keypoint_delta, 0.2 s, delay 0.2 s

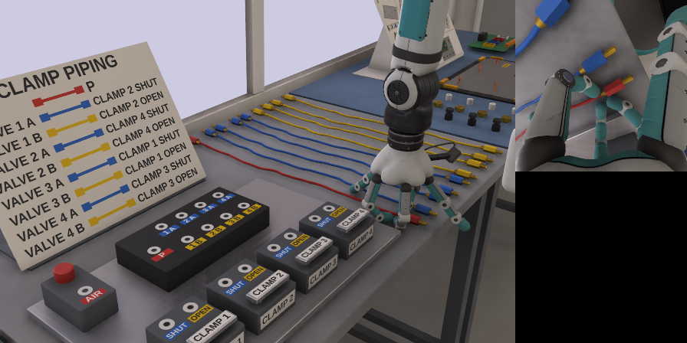R 247 559 913, 0 100 0, -63 0 -77, 17, tips 0 -17 132, 111 -36 131, 10 13 132, -10 13 132, -111 -36 131. Base. Camera 558, 0 45 89, 100 1 0

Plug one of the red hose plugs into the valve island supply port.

R500501500494500492507500507t500505500i502499498m496495500r503496500l498499498 B500500500
